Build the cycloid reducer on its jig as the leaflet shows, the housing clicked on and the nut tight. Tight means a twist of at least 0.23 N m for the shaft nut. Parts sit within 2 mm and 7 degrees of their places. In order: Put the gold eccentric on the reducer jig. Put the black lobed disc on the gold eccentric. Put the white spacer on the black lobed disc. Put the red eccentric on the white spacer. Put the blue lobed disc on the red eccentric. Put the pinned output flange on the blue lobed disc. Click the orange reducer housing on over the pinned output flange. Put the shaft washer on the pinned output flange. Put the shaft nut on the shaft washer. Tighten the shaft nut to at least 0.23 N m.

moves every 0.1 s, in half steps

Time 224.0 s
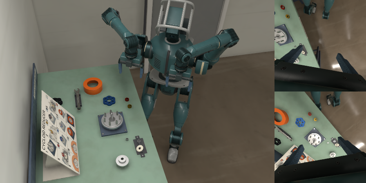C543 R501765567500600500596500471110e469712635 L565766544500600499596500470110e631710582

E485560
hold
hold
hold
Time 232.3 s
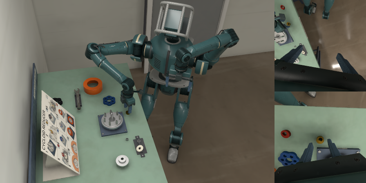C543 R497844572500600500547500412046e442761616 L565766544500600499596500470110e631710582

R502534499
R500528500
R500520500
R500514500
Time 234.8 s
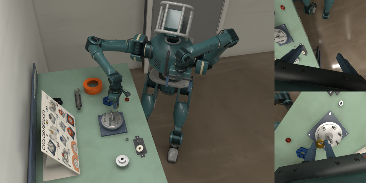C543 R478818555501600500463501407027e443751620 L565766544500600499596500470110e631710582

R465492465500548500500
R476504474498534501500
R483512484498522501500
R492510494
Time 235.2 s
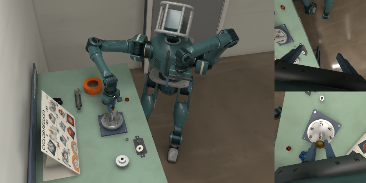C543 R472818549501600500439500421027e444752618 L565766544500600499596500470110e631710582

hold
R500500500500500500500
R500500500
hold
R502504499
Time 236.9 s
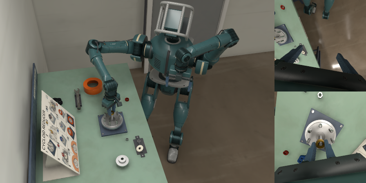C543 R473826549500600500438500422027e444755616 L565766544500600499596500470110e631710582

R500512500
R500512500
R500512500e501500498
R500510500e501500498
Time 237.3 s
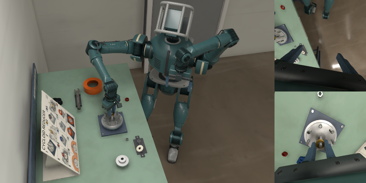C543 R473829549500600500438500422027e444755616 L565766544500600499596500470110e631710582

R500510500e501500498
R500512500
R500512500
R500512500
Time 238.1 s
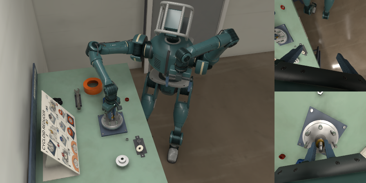C543 R473834549500600500438500422027e444757615 L565766544500600499596500470110e631710582

R500512500
R500512500
R500512500
R500512500
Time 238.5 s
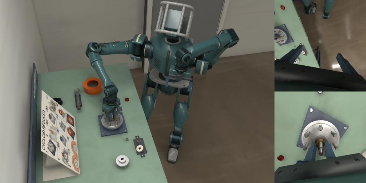C543 R473836549500600500438500422027e444758614 L565766544500600499596500470110e631710582

R500512500
R500510500
R500508500
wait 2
R500500500
hold
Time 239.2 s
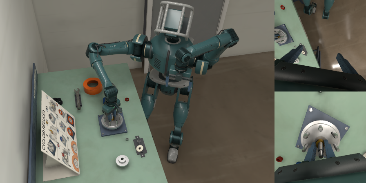C543 R473838549500600500438500422027e444759614 L565766544500600499596500470110e631710582

hold
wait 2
R500500500500500500510
hold
hold
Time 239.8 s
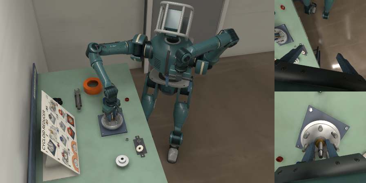C543 R473838549500600500438500422037e444759614 L565766544500600499596500470110e631710582

hold
R500494500
R500478500
R500454500
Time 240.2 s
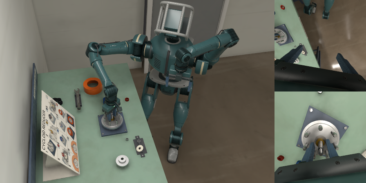C543 R473835549500600500438500422037e444758614 L565766544500600499596500470110e631710582

R500432500
R491426505500498500540
R470436517500498500540
R446458530502498499540
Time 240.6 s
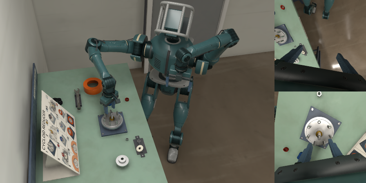C543 R469821551500600500438500421056e443754619 L565766544500600499596500470110e631710582

R426486545502498499540e471506563
R411508551500498500540e468516570
R407518552500496500540e469524574
R407522552500496500532e475528566
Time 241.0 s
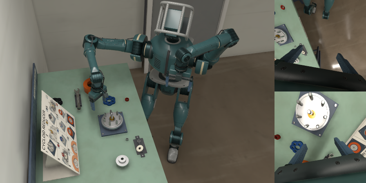C543 R451822562500600500440500420092e437757633 L565766544500600499596500470110e631710582

R406522548
R405522547501498502500
R405524545501496502500
R402524543
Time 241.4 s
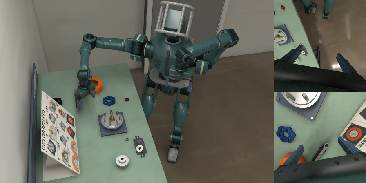C543 R431827572500600500442500418110e433763645 L565766544500600499596500470110e631710582

R401522539500496500500
R401522538
R401522538500496500500
R400522536
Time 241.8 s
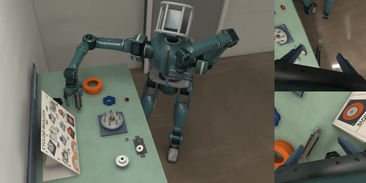C543 R410832581501600500444500417110e432768651 L565766544500600499596500470110e631710582

R399522534501498502500
R399522534501496502500
R401522531
R402522529501498502500
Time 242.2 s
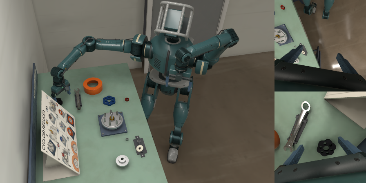C543 R388836588501600500446501416110e432770649 L565766544500600499596500470110e631710582

R409520525501496502500
R423518521
R443514513
R466508506
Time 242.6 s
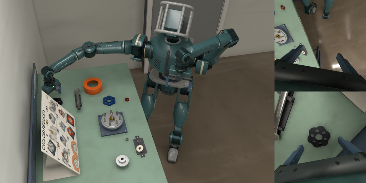C543 R374840593500600501447501415110e433773638 L565766544500600499596500470110e631710582

R485502500
hold
hold
R504512501500498500500
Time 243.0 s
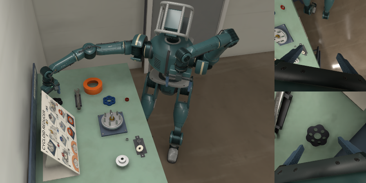C543 R373840593500600501448500415110e434774635 L565766544500600499596500470110e631710582

R509522504
R510530505
R509534504
R509532502
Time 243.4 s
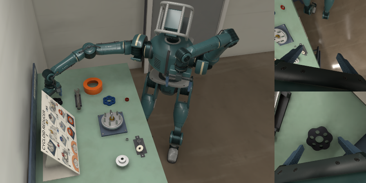C543 R375846593500600501448500414110e433775638 L565766544500600499596500470110e631710582

R504528501
R502518499
R499512498
R500506500
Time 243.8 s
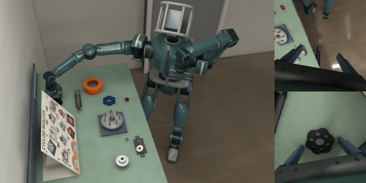C543 R375850593500600501448500414110e433777638 L565766544500600499596500470110e631710582

R500504500
hold
R500500500500500500460
R500500500500500500460
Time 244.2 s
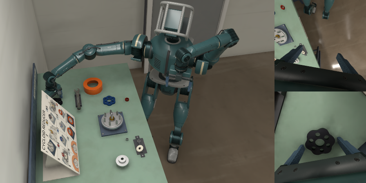C543 R375850593500600501448500414101e433777638 L565766544500600499596500470110e631710582

R500500500500500500460
R500500500500500500460
R500500500500500500460
R500500500500500500490
R500496500500500500490
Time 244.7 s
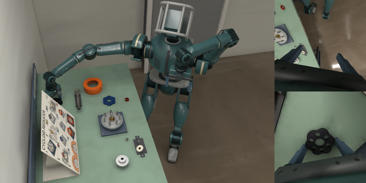C543 R375850593500600501448500414089e433777638 L565766544500600499596500470110e631710582

R502482499500500500490
R506462498
R521442492500504500500
R539432482500510500500e498462534
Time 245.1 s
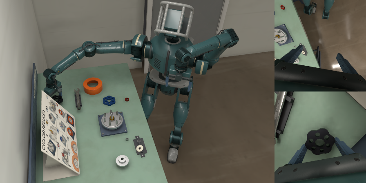C543 R378842592500600501446500416089e432774641 L565766544500600499596500470110e631710582

R561438474500514500500e497466538
R578448469499518498500e499476538
R589460463499520498500
R594468460499522498500
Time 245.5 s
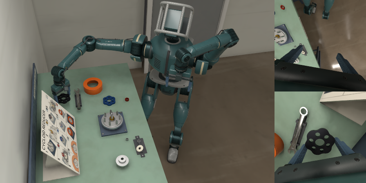C543 R395832585500600500436500423089e432769649 L565766544500600499596500470110e631710582

R598472459500522500500
R598474459500524500500
R598476459499524498500
R598476459499522498500e503482482
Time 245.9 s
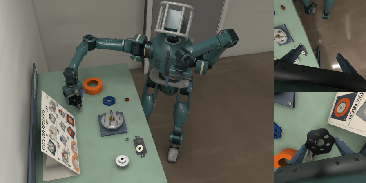C543 R415827576500600500424500436089e432767649 L565766544500600499596500470110e631710582

R598476459499522498500e505476474
R598476459499522498500
R598476459499524498500
R598476459500524500500
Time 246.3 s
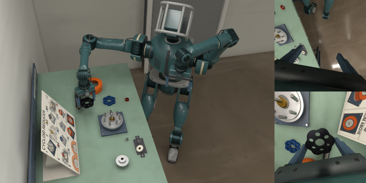C543 R436823567500600500414500449089e433762643 L565766544500600499596500470110e631709582

R598476459500522500500
R598476459500522500500e518470449
R596478459499522498500e522468446
R596480459499522498500
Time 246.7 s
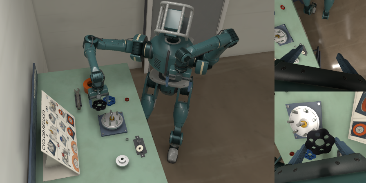C543 R456818558500600500407500464089e437757632 L565766544500600499596500470110e631710582

R591486463499522498500
R582494466500520500500
R559504474500514500500
R537514485500508500500
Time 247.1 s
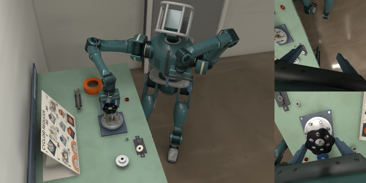C543 R471818551500600500403500476089e442753620 L565766544500600499596500470110e631709582

R515512494
hold
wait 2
R500498500
R501502498500502500500
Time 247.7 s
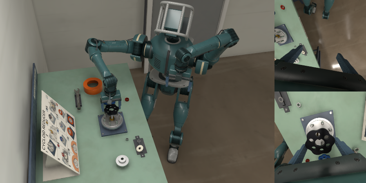C543 R472819551500600500403500476089e443754619 L565766544500600499596500470110e631709582

R501506498
R500510500
R500510500
R500510500
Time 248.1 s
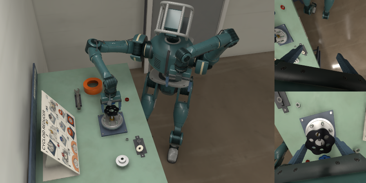C543 R472822550500600500403500477089e443754618 L565766544500600499596500470110e631709582

R500510500
R500510500498500501500
R500510500
R501508502
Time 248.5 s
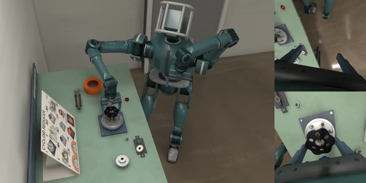C543 R472824550500600499403500477089e443755618 L565766544500600499596500470110e631709582

R501510502
R500510500e502496499
R500510500
R500508500
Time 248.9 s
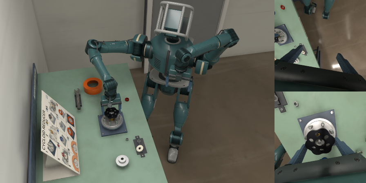C543 R472827550500600500403500477089e443755618 L565766544500600499596500470110e631710582

R501510502
R500510500
R500510500
R500510500
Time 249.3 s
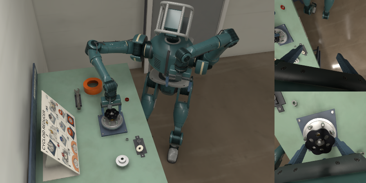C543 R472829550500600500403500477089e443756617 L565766544500600499596500470110e631709582

R501508502
R500508500
R500510500
R500510500
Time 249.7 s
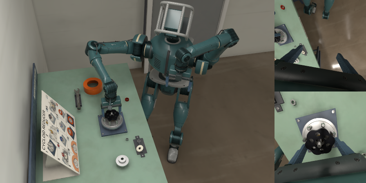C543 R472831550500600499403500477089e443757617 L565766544500600499596500470110e631709582

R501510502
R501510502
R501510502
R499510502
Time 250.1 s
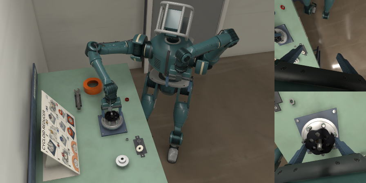C543 R473834550500600499403500477089e443758617 L565766544500600499596500470110e631709582

R499510502
R500506500
R499502498
R501500496
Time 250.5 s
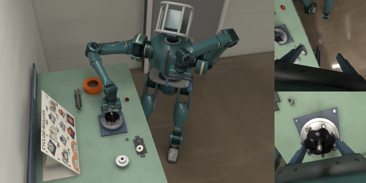C543 R472836550500600500403500477089e443759616 L565766544500600499596500470110e631710582

hold
R501500498
R500500500
R500504500
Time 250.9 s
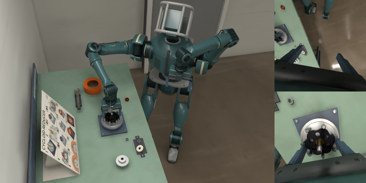C543 R473836550500600500403500477089e443759616 L565766544500600499596500470110e631709582

R500508500
R501510502
R501508502
hold
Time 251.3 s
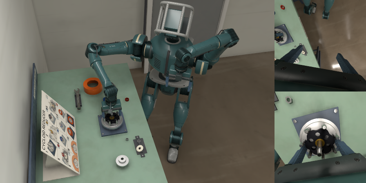C543 R473838550500600499403500477089e443760615 L565766544500600499596500470110e631709582

hold
R500502500500500500510
hold
hold
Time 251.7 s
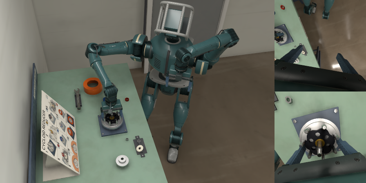C543 R473838550500600499403500477099e443760615 L565766544500600499596500470110e631709582

hold
R500492500
R500474500
R500450500
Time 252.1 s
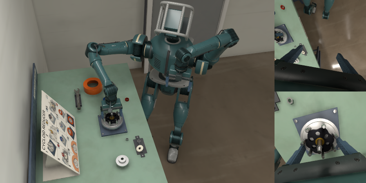C543 R473835550500600499403500477099e443760616 L565766544500600499596500470110e631710582

R500430500
R505422511
R515430529502502499500e497466526
R526448553502506499460
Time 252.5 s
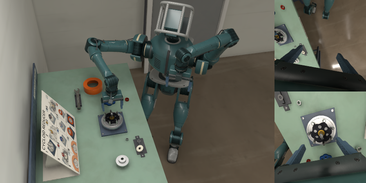C543 R475820554500600500402500478097e442754620 L565766544500600499595500470110e631709582

R537468577502508499460
R542482588500508500460
R542492588502508499463
R539498576502506499500
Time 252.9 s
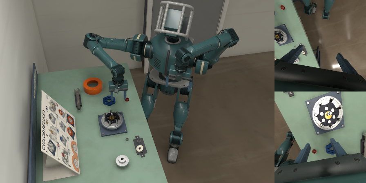C543 R484816572500600500401500484061e439752630 L565766544500600499596500470110e631709582

R529502556502504499500e495496524
R518500534502504499500
R509500516
hold
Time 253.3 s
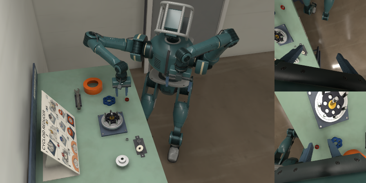C543 R487816578500600500401500486047e438751634 L565766544500600499596500470110e631709582

hold
hold
B501502494
B503506484
B505511471
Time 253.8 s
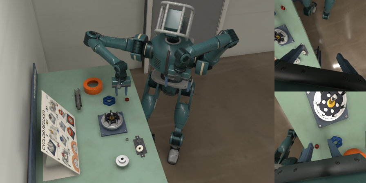C543 R486816579500600500401501489047e439751636 L563766543500600499595500468110e630709580

B508515458
B510518447
B512521438
B514524431
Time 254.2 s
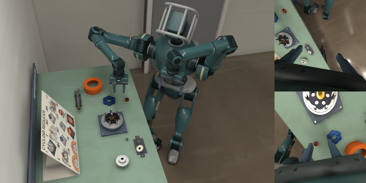C543 R482816587501600500400501505047e444751649 L552766538500600499588500453110e625709565

B515526425
B515527422
B515528421
B515527422
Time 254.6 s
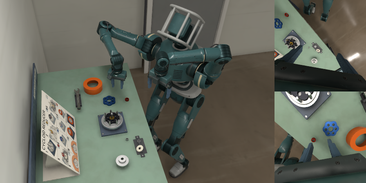C543 R479816598501600500404501528047e456752667 L537766535500600499575500434110e614709545

B515526426
B514524431
B512521439
B510518448
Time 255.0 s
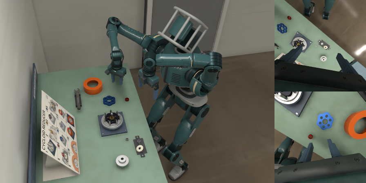C543 R479816607501600500411501546047e470752680 L523766534500600500561500421110e599709528

B508514459
B505510471
B503506483
hold
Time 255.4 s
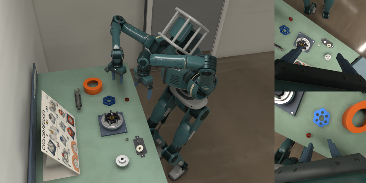C543 R479816611501600500415501553047e477752685 L517766535499600500554500416110e592709522

hold
hold
hold
hold
L499518490499502497460e491512482
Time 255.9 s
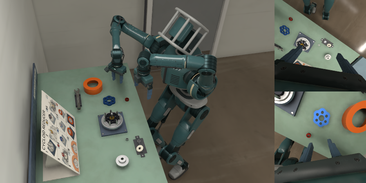C543 R479816611501600500415500553047e477751685 L517766535499600500555500416110e592709522

L497540479502506494460e481528461
L493566467504510491460e469550438
L493584457504512486461e461568426
L493596449506514484500e458580426
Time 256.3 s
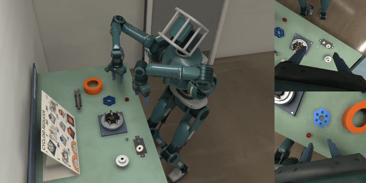C543 R479816611501600500415500553047e477751685 L516779529506600501549498413081e586719510

L491600448506516484500e460576442
L491602448506516484500e460578452
L492600447506514484500e462572463
L492600447506514484500e464574468
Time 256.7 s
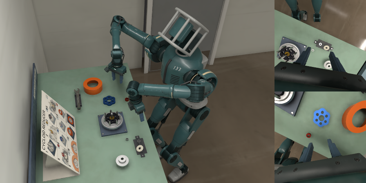C543 R479816611501600500415500553047e477752685 L514800518518598505539497408060e577735500

L492600447504514486500e463576473
L491602448506514487500
L492600451507514486500e463576487
L493596457506514487500e465578491
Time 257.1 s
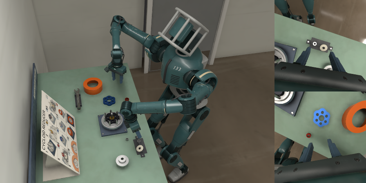C543 R479816611501600500415500553047e477751685 L512821507529595507529498404060e569752495

L494590462507512490500
L496570473504506493500
L497548483502504497500
L497524493
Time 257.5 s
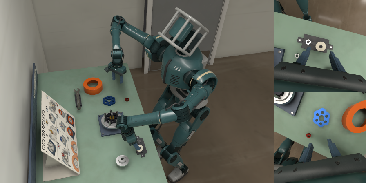C543 R479816611501600500415500553047e477751685 L511837501535593509523500403060e564763495

hold
L500500500
hold
L502500501
L506508502498500499500
